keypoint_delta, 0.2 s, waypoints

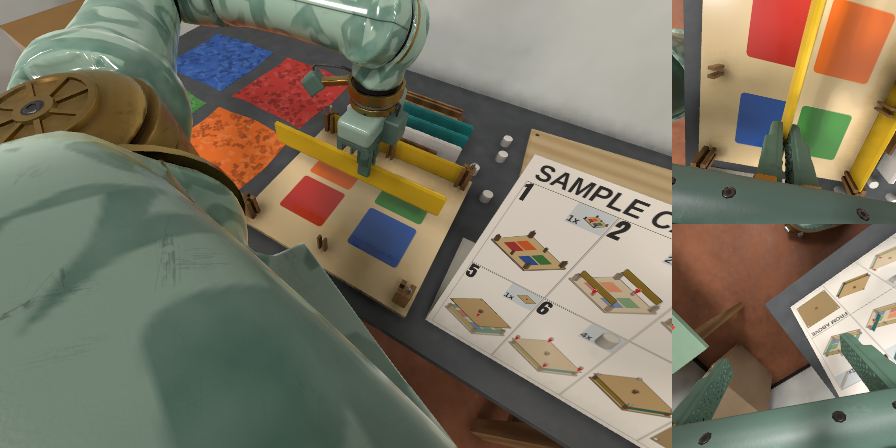R 498 171 -128, 0 100 0, -57 0 82, 110. L 50 353 335, 1 100 1, 54 -2 84, 5. Base. Head 55 58. Camera 507, 0 85 53, 100 0 0

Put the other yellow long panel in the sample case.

R500500500 L500500500497500496503500505 B454479500
